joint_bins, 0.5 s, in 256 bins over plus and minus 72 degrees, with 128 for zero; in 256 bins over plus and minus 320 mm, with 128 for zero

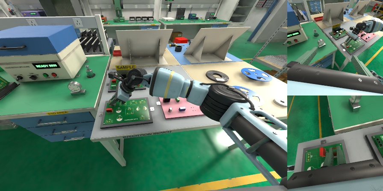R joints 112 7 -84 70 -76 53 -39, 564 145 38, -4 70 -71, 100 6 0, 11. L joints 44 60 49 127 -78 97 -9, 392 410 286, 71 -48 -52, -62 -77 -13, 110. Torso joints 319. Base. Head -3 45. Camera 222 -5 422, 70 -4 -71, -6 -100 0

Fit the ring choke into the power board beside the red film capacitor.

127 128 128 127 128 128 127 1 128 128 128 128 128 128 128 255 128 128 128 128 128 128
